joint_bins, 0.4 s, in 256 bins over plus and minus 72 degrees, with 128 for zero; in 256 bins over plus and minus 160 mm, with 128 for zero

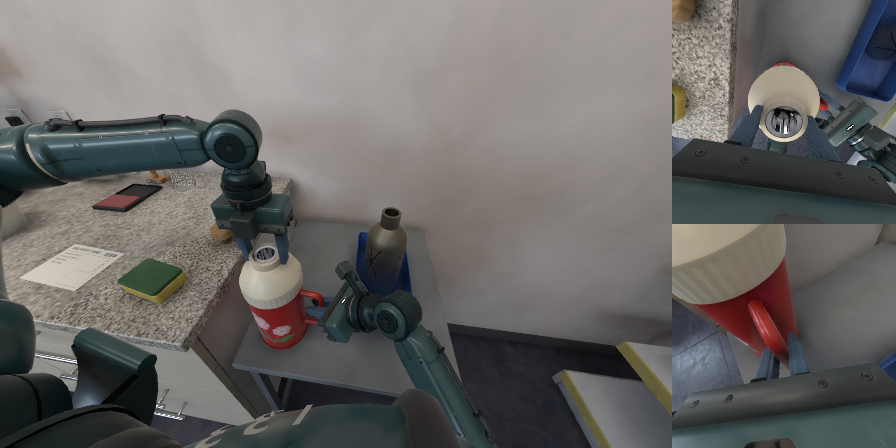R joints 14 -2 -43 107 36 -70 153, 365 159 100, 18 80 -57, 97 -22 0, 13. L joints 114 63 -101 127 104 -92 -107, 349 240 255, 0 0 -100, 18 -98 0, 57. Torso joints 334. Base. Head 18 38. Camera 111 27 555, 75 24 -62, 31 -95 0

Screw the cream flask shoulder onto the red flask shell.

128 128 128 128 128 128 128 1 125 129 131 128 128 127 44 103 127 128 128 128 128 128
